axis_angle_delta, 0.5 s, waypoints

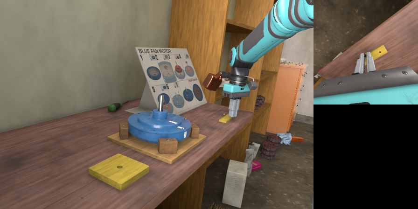R 436 -617 28, 0 0 -100, 39 92 0, 7. Camera 182 353 297, 52 -81 -26, -83 -55 7

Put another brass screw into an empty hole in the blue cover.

position: 6.7 12.6 4.9; rotation: 0.01 0.00 1.00 36.5; gripper: 0.0
